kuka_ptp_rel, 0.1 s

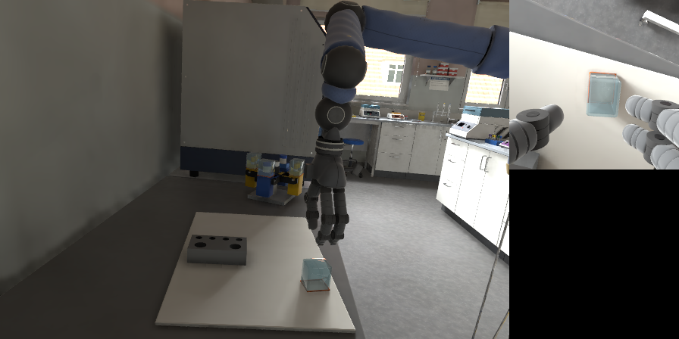R joints 101 16 -114 101 -68 6 73, 726 22 148, 0 -1 -100, -18 98 -1, 58, tips 0 -41 177, 15 39 178, -15 40 178. Torso joints 821. Base. Camera 934 781 463, -6 -97 -24, -100 5 7

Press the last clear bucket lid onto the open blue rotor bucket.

PTP_REL {A1 -0.77, A2 -0.54, A3 -0.18, A4 -0.63, A5 0.26, A6 -0.64, A7 0.16}
